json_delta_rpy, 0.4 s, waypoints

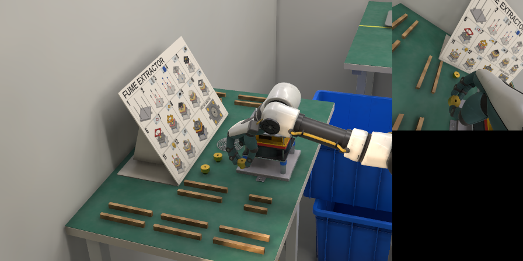R 530 -380 90, 1 -1 -100, 96 -27 1, 16, tips 15 32 124, 24 63 125, 6 62 125, -10 43 56, -22 41 51. Base. Camera 164 781 893, 34 -80 -50, -93 -36 -6

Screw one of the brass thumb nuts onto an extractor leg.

{"arm": {"position": {"x": -45.0, "y": -39.3, "z": 75.3}, "rotation": {"roll": -0.4, "pitch": -0.6, "yaw": 0.3}, "grip": 0.01, "thumb": {"thumb_x": 1.2, "thumb_y": 15.3, "thumb_z": -5.1}, "index": {"index_x": -1.4, "index_y": -8.6, "index_z": -2.6}, "middle": {"middle_x": -0.3, "middle_y": -7.3, "middle_z": -3.5}, "ring": {"ring_x": -0.1, "ring_y": 0.3, "ring_z": -0.1}, "little": {"little_x": 0.7, "little_y": -0.8, "little_z": 0.8}}}
